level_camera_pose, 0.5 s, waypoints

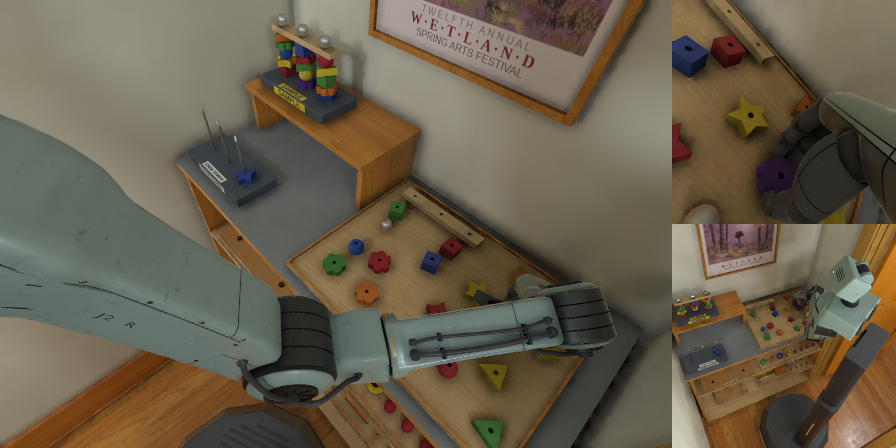R 323 647 297, -4 100 -8, 52 9 85, 40, tips 19 26 149, 31 85 150, 8 85 150, -13 48 79. Base. Camera 678, 0 76 64, 100 0 0
R581662324496600492552509585040t500500500i500500500m500500500r500500500 B500500500

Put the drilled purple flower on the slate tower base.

R579656325496600492552509585023t502523495i498488498m499488497r500501493
